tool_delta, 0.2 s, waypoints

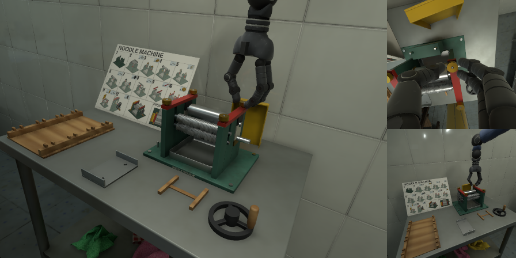R 161 192 655, 0 100 0, 71 0 -71, 26, tips 0 -25 177, 15 23 178, -15 23 178. Camera 1193, 4 42 91, 100 -8 0

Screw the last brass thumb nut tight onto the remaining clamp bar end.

R501499501500500503491t500505500i500495500m500495500
